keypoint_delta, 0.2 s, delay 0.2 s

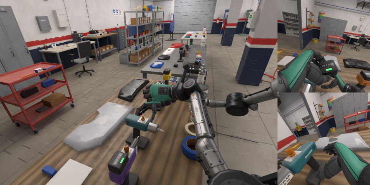R 10 525 653, -45 52 -72, -88 -13 45, 76, tips 15 1 124, 21 93 126, 4 92 125, -12 93 122, -28 94 107. L 64 334 601, -9 65 76, 98 19 -4, 47, tips 15 -14 124, 21 -76 125, 4 -76 125, -13 -76 122, -28 -71 109. Camera 1526, -2 48 88, 100 4 0

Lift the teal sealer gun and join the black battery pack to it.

R499522500495486490489483498i500500500m500500500r500500500l500500500 L500499499486497502515503501t502465490i500519496m500511498r501505500l500500500
